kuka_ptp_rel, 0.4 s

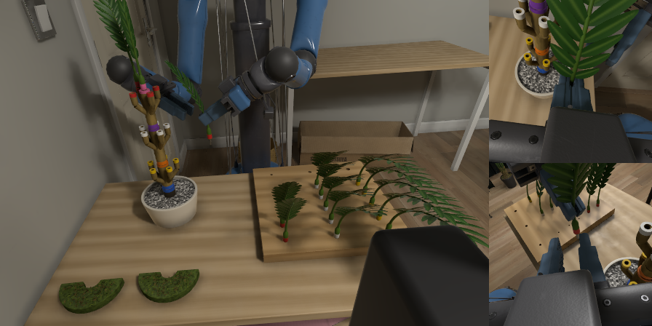R joints 32 13 113 69 -102 -55, 532 -258 964, 52 75 -41, 82 -57 0, 22. L joints -24 42 70 54 -90 -63, 580 -204 961, -13 -83 -55, -99 15 0, 4. Torso joints 578. Base. Camera 1266 -165 1264, -84 6 -55, 11 99 -6

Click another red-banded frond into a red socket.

R: PTP_REL {A1 -0.02, A2 -0.02, A3 0.07, A4 -0.01, A5 0.00, A6 0.04}
L: PTP_REL {A1 -1.89, A2 7.69, A3 -11.60, A4 3.38, A5 -6.76, A6 -9.43}
L: GRIP(0.3)
